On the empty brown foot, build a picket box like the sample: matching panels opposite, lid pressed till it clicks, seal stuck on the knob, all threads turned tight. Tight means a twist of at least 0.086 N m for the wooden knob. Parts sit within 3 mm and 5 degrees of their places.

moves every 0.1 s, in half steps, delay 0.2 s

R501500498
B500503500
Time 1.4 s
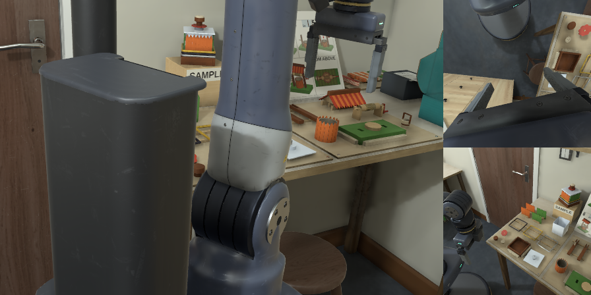C524 R557564477500600500420500560110e513499406

B498509500
B497519500
B495529500
B494538500
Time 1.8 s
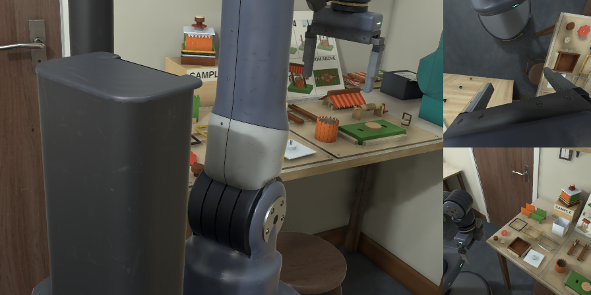C524 R554564479500600501420500560110e509499408

B493544500
B492551499
B491558499
B490563500
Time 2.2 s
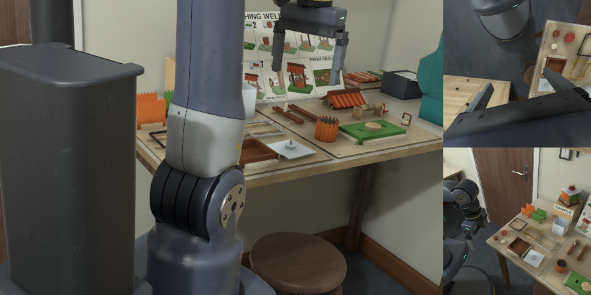C524 R537564488500600500420500560110e492499416

B489567500
B489567500
B489569499
B489568499
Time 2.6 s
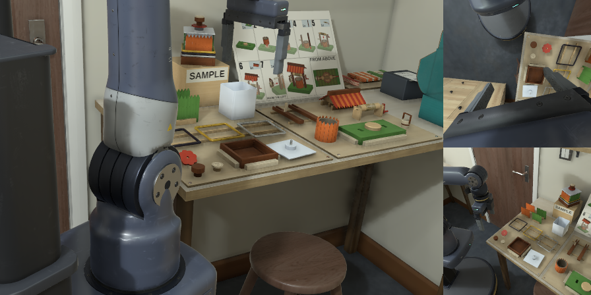C524 R511564501500600500420500560110e467499430

B489566500
B489563500
B490559500
B492552500
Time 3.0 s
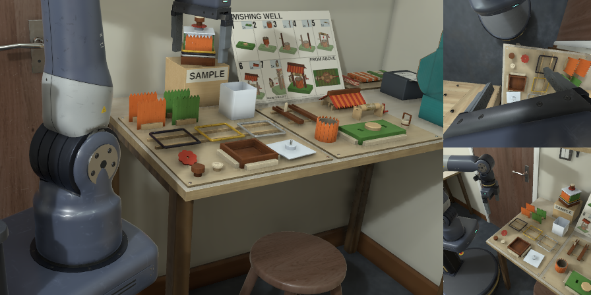C524 R486564514500600500420500560110e441499443

B493546500
B494537499
B495528499
B497519500
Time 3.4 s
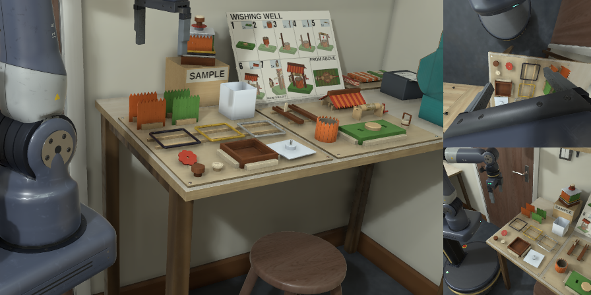C524 R468564524501600500420500560110e423499452

B498511500
B502506500
B508511500
B516521500
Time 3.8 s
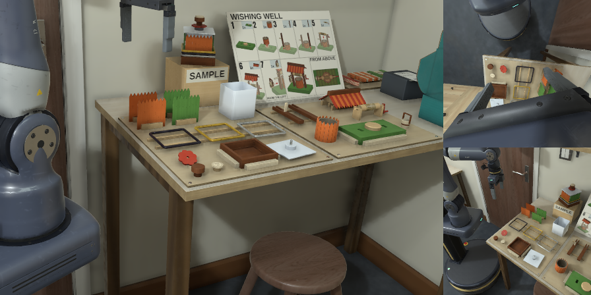C524 R463564526500600500420500560110e418499455

B523532500
B529540500
B533546500
B535549500
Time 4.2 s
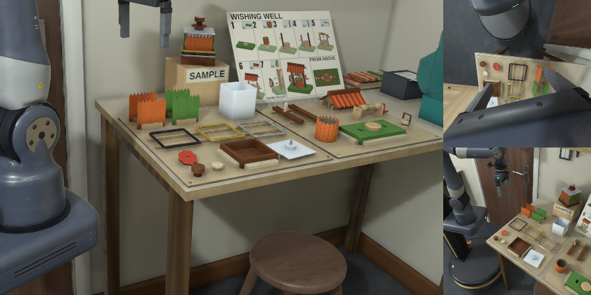C524 R458564541500600501420500560110e414499470

B537551499
B535548499
B533545500
B528538500
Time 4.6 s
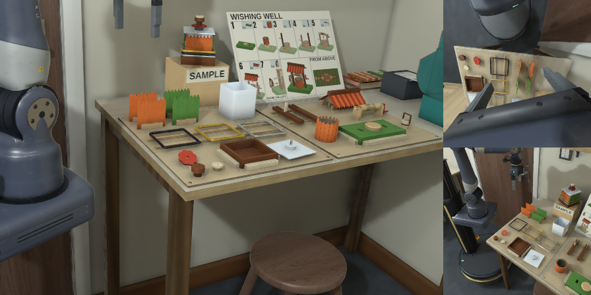C524 R451564567500600500420500560110e406499496

B522531500
B515521500
R500498496 B507510500
hold
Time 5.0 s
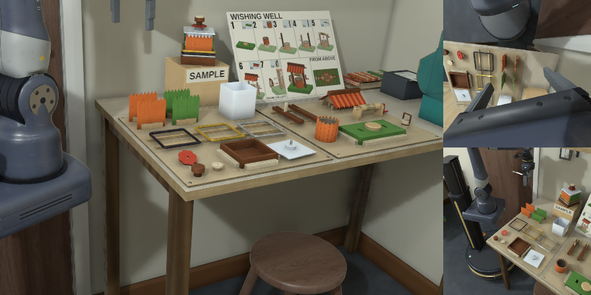C524 R446564584500600500420500560110e401499512

hold
hold
hold
hold
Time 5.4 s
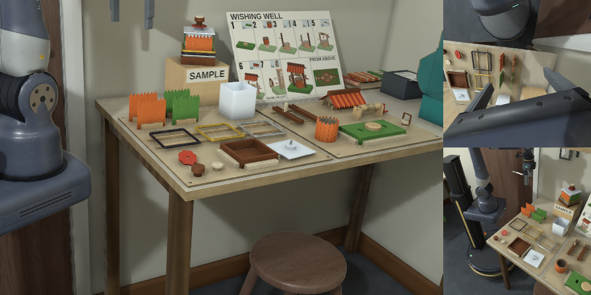C524 R445564584500600500420500560110e401499512

hold
R510508499500502500500
R523518501500504500500
R543536503500508500500
R561550505500510500500
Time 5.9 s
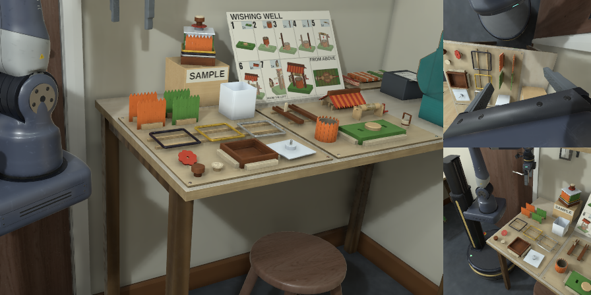C524 R447565584500600500421500561110e402499514

R572562505500512500500
R577566506500514500500
R579568505500514500500
R582566509500514500500
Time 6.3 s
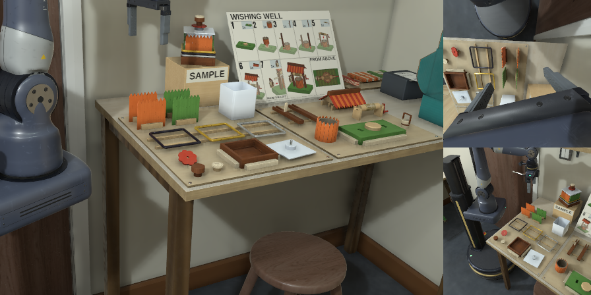C524 R460576585500600500426500567110e409501523

R583560515501514498500
R589554521501514498500
R588540529501514498500
R590528538501514498500
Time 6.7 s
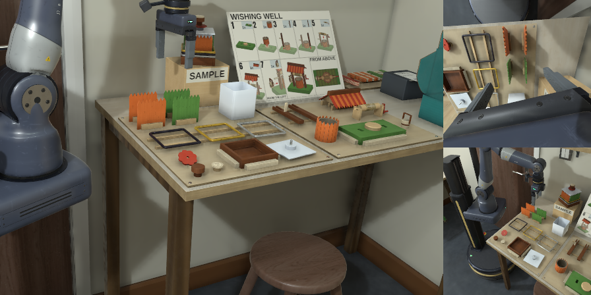C524 R478590588500600500434500575110e423505534

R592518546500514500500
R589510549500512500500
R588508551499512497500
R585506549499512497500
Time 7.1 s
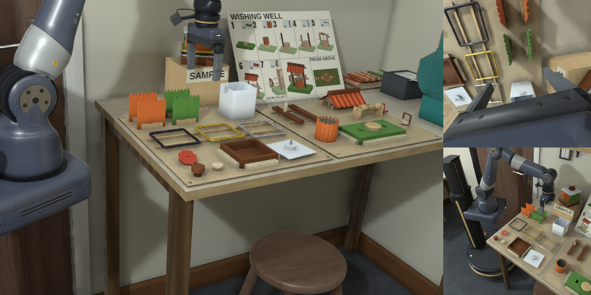C524 R498596597499600500442499581110e439515545

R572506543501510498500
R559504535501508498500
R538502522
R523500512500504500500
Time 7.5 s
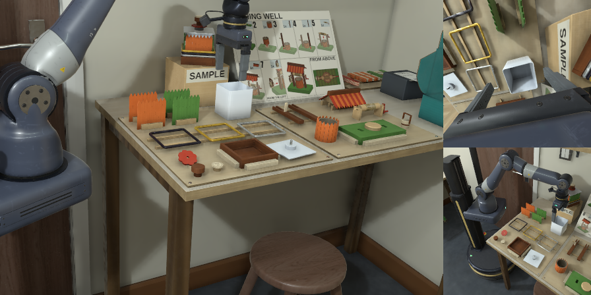C524 R515598607500600500448500586110e452528554

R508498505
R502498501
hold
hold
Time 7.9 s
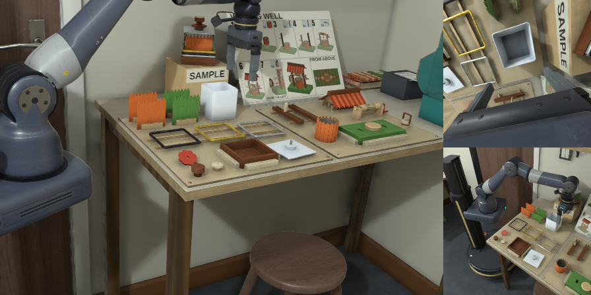C524 R519598609500600499451500587110e455532556

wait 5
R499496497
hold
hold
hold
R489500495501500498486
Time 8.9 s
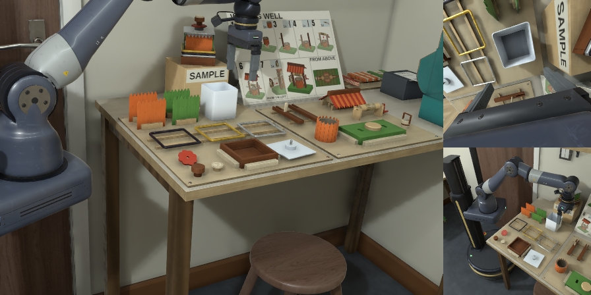C524 R519598609500600500450500587110e455532556

R478502491
R462502485
R451506483502502501500
R450506482
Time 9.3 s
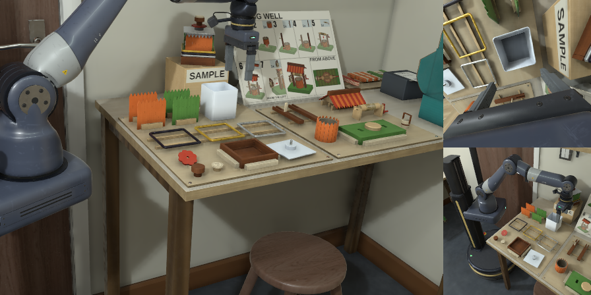C524 R515598608500600500450500587096e451527554

R454506483500502500500
R467504489
R481502493
hold
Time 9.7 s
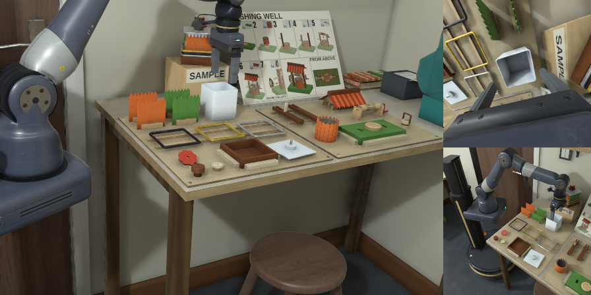C524 R506600605500600500452500588096e444521551

hold
R498498499
hold
hold
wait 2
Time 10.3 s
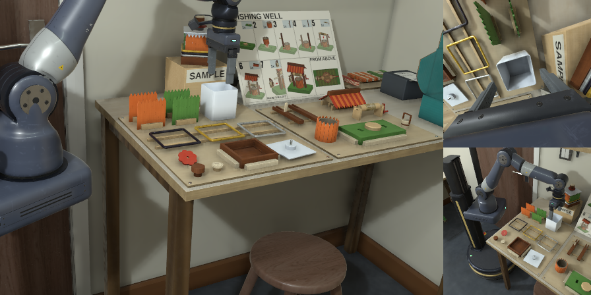C524 R505600605500600500452500588096e444520550

R500512500
R500524500
R498536499
R499540497
R499534497
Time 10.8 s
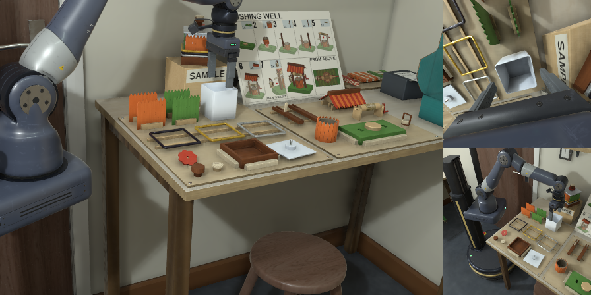C524 R505605605500600500452500588096e445521551

R499522497
R498512499
hold
hold
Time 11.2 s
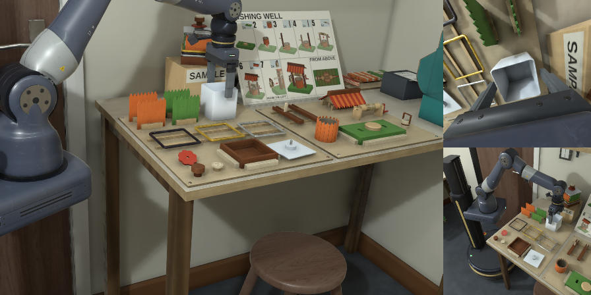C524 R505611605500600500452500588096e446522552

R499498497500502500473
hold
hold
hold
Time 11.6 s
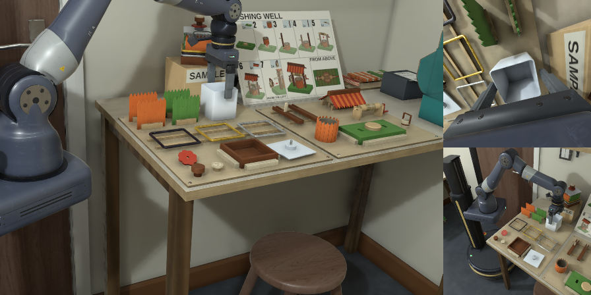C524 R505611605500600500452500588085e446522552

hold
hold
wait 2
R499486497
R500472493
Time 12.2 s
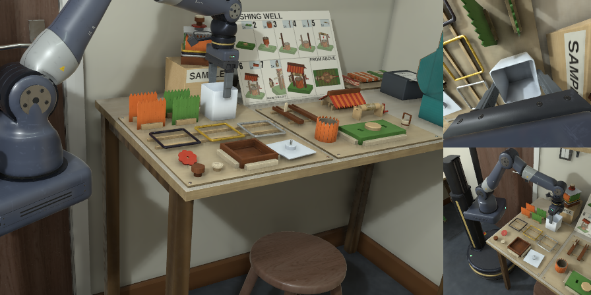C524 R505611605500600500452500588079e446522552

R504464479
R510468461
R518476434500498500500
R523486411
